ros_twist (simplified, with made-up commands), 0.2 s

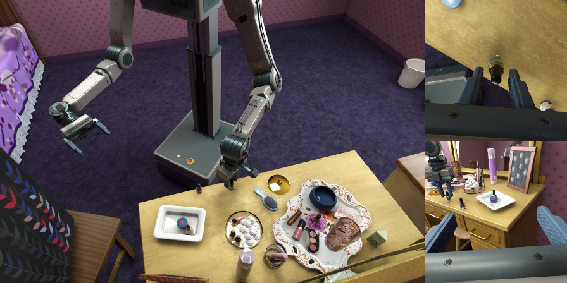R 671 8 941, 17 98 -10, 99 -17 0, 106. L 499 481 805, 0 0 -100, 96 -27 0, 32. Camera 972 683 1655, -55 -32 -77, -49 87 -1

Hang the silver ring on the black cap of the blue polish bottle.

right_twist: {linear: {x: 0.000, y: 0.000, z: 0.000}, angular: {x: 0.00, y: 0.00, z: 0.00}}
right_gripper: {position: 0.106}
left_twist: {linear: {x: -0.014, y: 0.039, z: 0.157}, angular: {x: 0.04, y: -0.06, z: 0.07}}
left_gripper: {position: 0.032}
